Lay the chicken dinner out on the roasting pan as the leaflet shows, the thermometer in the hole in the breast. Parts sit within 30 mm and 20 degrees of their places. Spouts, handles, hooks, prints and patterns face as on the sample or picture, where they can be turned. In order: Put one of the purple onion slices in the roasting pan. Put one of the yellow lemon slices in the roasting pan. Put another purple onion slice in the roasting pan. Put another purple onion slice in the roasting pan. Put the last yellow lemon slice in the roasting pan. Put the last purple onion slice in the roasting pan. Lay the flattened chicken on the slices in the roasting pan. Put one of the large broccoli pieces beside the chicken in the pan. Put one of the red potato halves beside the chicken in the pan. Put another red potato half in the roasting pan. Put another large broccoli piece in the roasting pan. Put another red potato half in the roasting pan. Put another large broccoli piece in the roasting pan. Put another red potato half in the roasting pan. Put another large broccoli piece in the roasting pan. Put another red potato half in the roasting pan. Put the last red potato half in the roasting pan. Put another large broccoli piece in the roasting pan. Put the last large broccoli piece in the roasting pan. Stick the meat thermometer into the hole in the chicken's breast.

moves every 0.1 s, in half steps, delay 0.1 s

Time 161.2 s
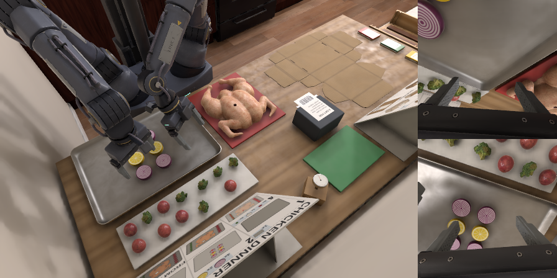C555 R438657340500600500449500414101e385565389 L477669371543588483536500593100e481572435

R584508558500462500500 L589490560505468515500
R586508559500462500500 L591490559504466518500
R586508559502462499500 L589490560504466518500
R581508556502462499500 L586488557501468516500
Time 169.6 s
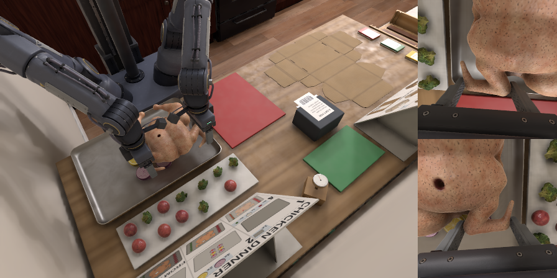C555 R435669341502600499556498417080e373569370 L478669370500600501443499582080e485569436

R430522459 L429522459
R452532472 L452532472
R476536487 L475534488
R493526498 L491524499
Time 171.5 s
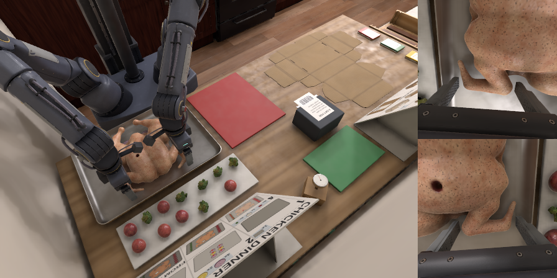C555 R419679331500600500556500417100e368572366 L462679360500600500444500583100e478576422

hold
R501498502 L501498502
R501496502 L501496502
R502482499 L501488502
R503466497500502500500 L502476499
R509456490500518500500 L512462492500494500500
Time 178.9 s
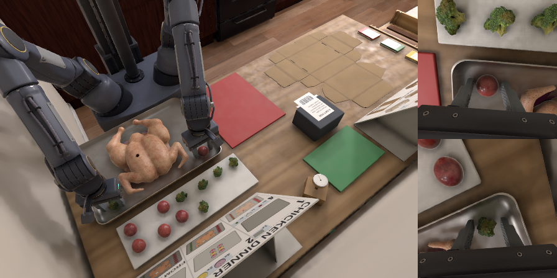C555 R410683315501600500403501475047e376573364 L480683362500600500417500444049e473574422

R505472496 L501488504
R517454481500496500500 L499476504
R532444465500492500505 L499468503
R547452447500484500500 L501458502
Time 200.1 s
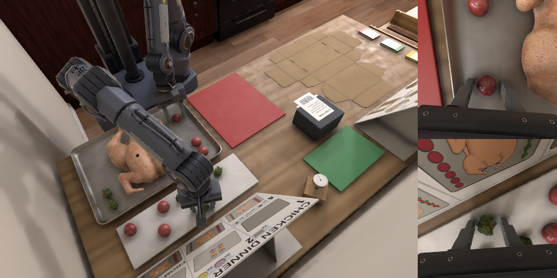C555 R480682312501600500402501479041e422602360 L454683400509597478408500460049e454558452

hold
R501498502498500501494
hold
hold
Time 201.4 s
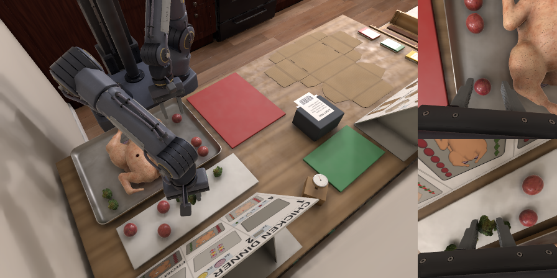C555 R470671315501600499402501478032e412588363 L453670394508597478408499462051e461556460

R400490529501492502500 L496474415503518501500
R400490530500492500500 L496484415503520501500
R397490532500492500500 L494490411503520501500e493522431
R399490531501492502500 L494496411502520499500
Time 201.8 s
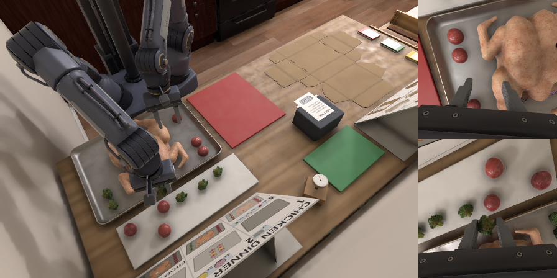C555 R449668320501600499404500472032e395575367 L452664376505598480403499474052e463559449

R398492529501492502500 L494498411502520499500
R398492529501492502500 L497498412503518501500
R402494530503492501500 L496498415503518501500
R400502530500492500500 L495498413503520501500
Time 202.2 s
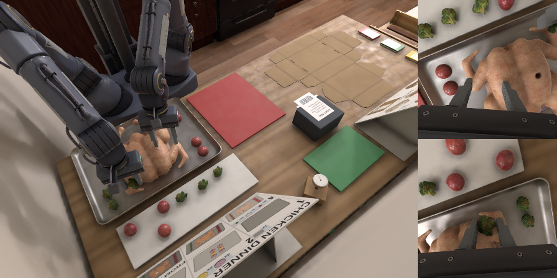C555 R426667326500600499406500466032e379567374 L451663356502598482401500489052e462565433

R400512530500492500500 L496498410502520499500
R410528527501492502500 L497500412502518499500
R419546524501494502500 L496502410502520499500
R445558517 L497506412502520499500
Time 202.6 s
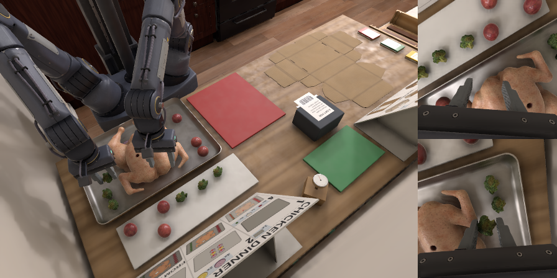C555 R405670332500600500408500460032e366563381 L450663337499599485400500504052e462577418

R468558511 L498512414502518499500
R487544506 L498522422502512499500
R497524503500500500515 L498528435500508500500
R499508503 L497526461
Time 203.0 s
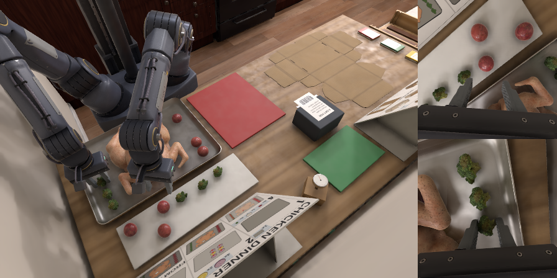C555 R397682334500600500409500459032e366565377 L450667318498599489401500516052e459595402

L499520485498502501500
R501498504 L501510497
hold
hold
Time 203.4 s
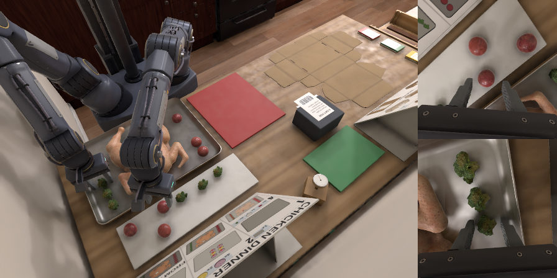C555 R396683334500600500409500459047e366565377 L449672312497599489402499519052e458605397

hold
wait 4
R502498506 L501496504
hold
L501498504
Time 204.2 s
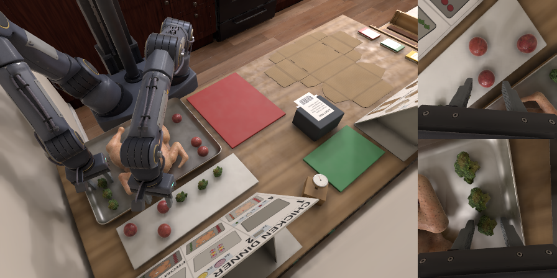C555 R397683335500600500409500459047e366565377 L449672312497599488402499519052e458604397

hold
hold
L501514504
L503532503
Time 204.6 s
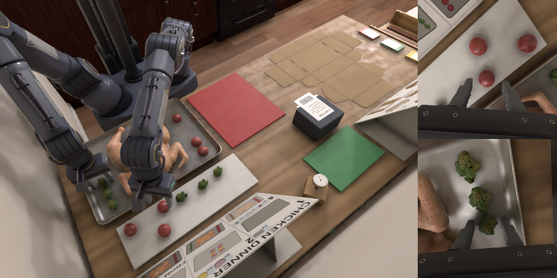C555 R397683335500600500409500459047e366565377 L450672312497599488402499519052e458604397

L503542503
L501542504
L499526504
L501510504
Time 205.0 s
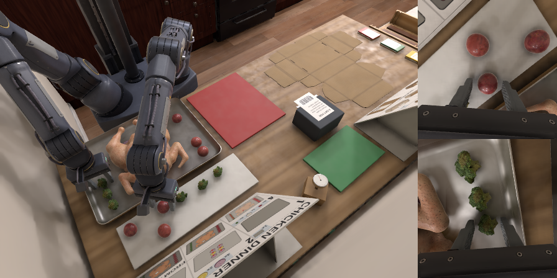C555 R397683335500600500409500459047e366565377 L450681312497599488402499519052e459606396

hold
hold
L499498503500500500494
L499500503
hold
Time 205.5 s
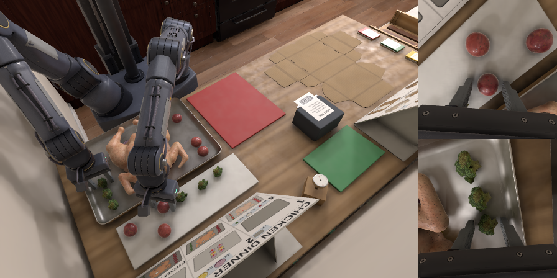C555 R397683335500600500409500459047e366565377 L450682313497599488402499519052e459607396

L501498504500500500494
L501498504
L501498502500500500495
hold
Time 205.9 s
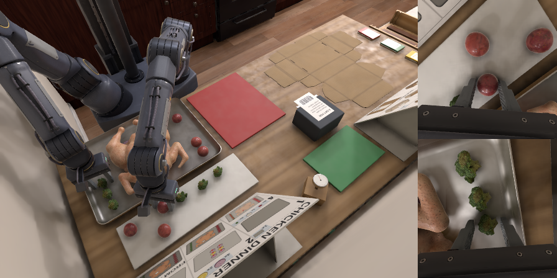C555 R397683335500600500409500459047e366565377 L450682313497599489402499519040e459607396

hold
L501498504
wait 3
R503488501 L500482506498500501497
R505472502 L502464512
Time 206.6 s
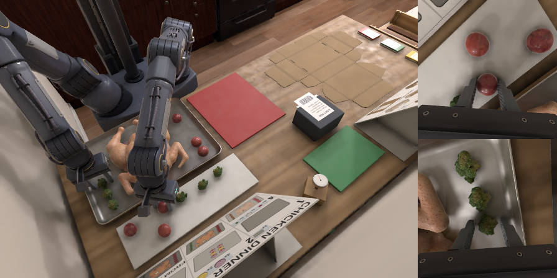C555 R397683335500600500409500459047e366565377 L450682313497599489402499519038e459607396

R515452501500504500500 L508444535500496500500
R530438496500510500500 L515436562500490500500
R550440491500526500500 L521444586500482500500
R568450487500542500500 L525460601500474500500
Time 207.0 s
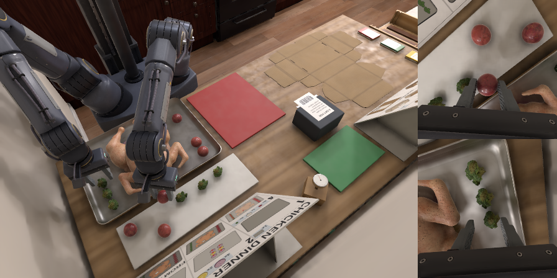C555 R400674334500600500407500462047e365563381 L452672319498599488401499515037e461594403

R577468484500550500500 L527476607500470500500
R579482485498552501500 L527486609502470499500
R581490484498554501500 L529492613502470499500
R583496484499554498500 L527496613502470499500
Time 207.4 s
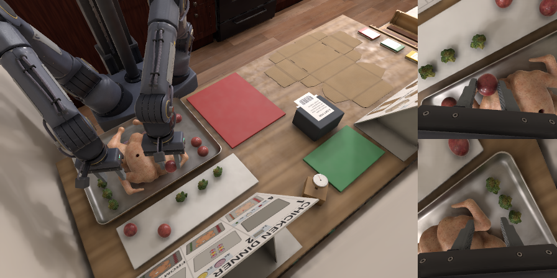C555 R416667331500600500400500497047e373564379 L457666342500599487400500494037e465575420

R581500484499552498500 L527504609502470499500
R581502484500552500500 L527512607502472499500
R583504484500552500500 L526528605501472502500
R581506482497554499500e566528481 L522546594501474502500
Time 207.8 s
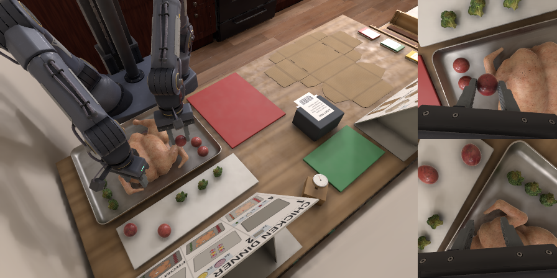C555 R434667327500600500407500536047e387568375 L463666365503599488404500472037e466564437

R583506482497554499500 L516562571502482499500
R579508485499550498500 L508564542
R577512484499544498500 L503550522502498499500
R571514486500536500500 L501528508500498500511
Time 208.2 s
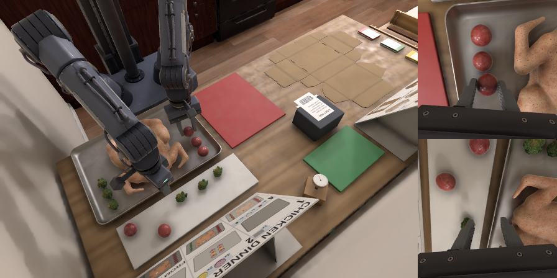C555 R452668323500600500428500569047e402574372 L467679380505599489409500460037e467562440

R550514491500520500500 L499512503
R526514495
R510508499499502498500
hold
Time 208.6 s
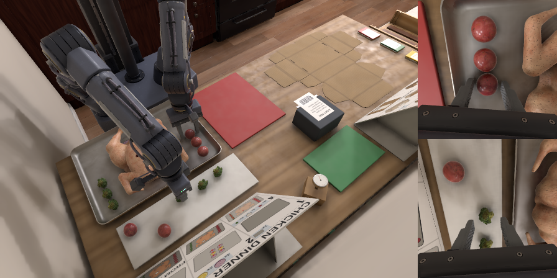C555 R463672320499600500441499581047e412581370 L467683381505599489409500459048e466564438

hold
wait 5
R498498501 L498500501
hold
hold
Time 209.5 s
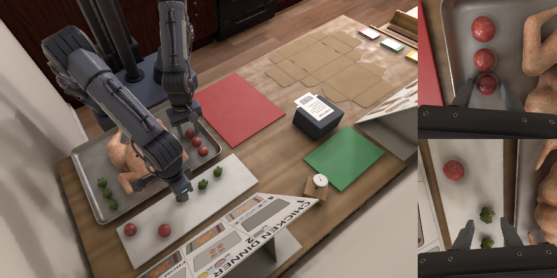C555 R464672320500600500441500581047e412582370 L467683381505599489409500459048e466564437

hold
R496514501
R496532501
R496542501
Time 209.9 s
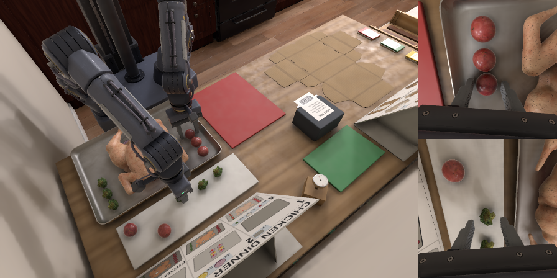C555 R463674320500600500441500581047e412582370 L467683381505599489409500459048e466564437

R499542503
R499528503
R501510502
hold
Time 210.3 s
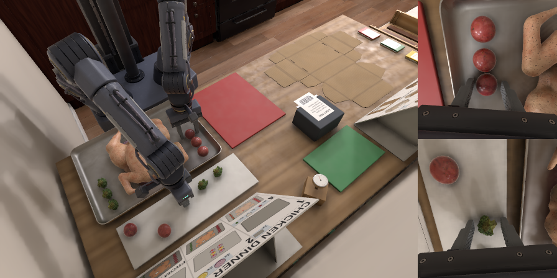C555 R463682320500600500441500581047e414585368 L467683381505599489409500459048e466564437

R499500503500500500494
hold
hold
hold
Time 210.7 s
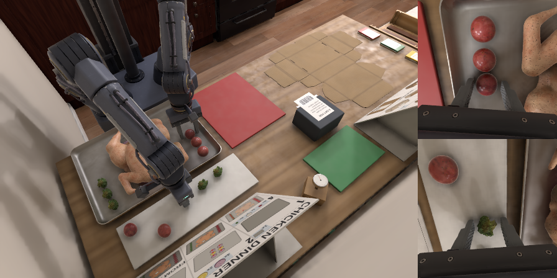C555 R463682320500600500441500581046e414585368 L467683381505599489409500459048e466564437

R501498502498500501494
hold
R499500503500500500494
hold
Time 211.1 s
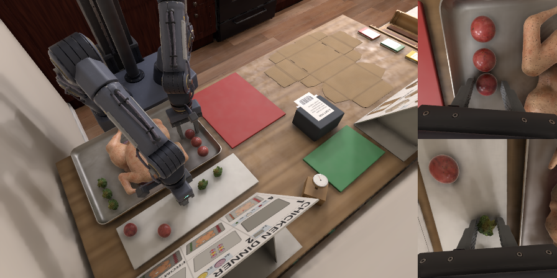C555 R463682320500600500441500581033e414585368 L467683381505599489409500459048e466564437

R498500501
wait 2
R496484501
R493468505
R481444513500496500500
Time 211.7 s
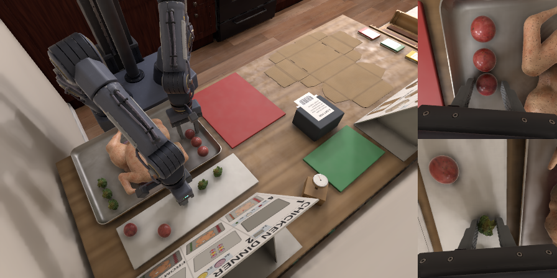C555 R463681320500600500441500581032e414584368 L467683381505599489409500459048e466564437

R463428521500490500500
R439432532500478500500
R422452542500466500500 L498496501
R413470547500458500500 L500486500
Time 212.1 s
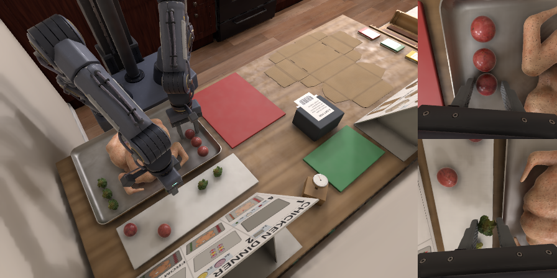C555 R455668324500600500435500576032e404575373 L467683381505599489409500459048e466564437

R409482549501456502500 L499470496
R405490550501454502500 L495448480
R407496549501454502500 L492434458497502499504
R405500550501454502500 L489440432495504498500
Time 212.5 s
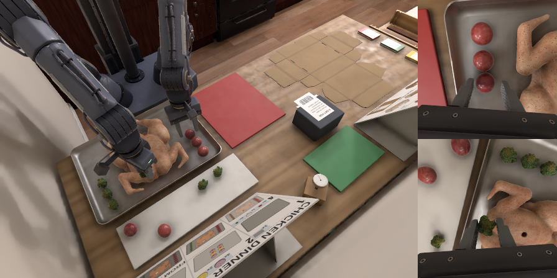C555 R435664334500600499414501550032e386564380 L467677379505599489409500459048e466562441

R407502549502456499500 L485458414492504496500
R407500549502454499500 L483476402490502495500
R407500549501454502500 L482490400487502494500
R407500549501454502500 L484500400485504495500
